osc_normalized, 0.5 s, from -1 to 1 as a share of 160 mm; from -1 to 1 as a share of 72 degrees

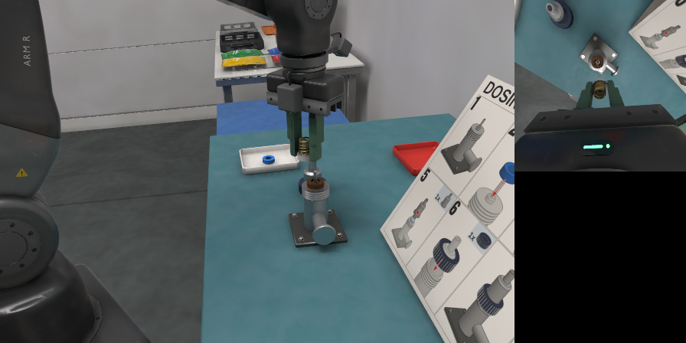R 477 -125 168, 0 0 -100, 13 -99 0, 27. Camera 16 -578 461, 56 70 -45, 76 -65 -7

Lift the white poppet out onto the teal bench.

[-0.495, -0.121, -0.585, 0.000, 0.000, 0.000, 0.70]
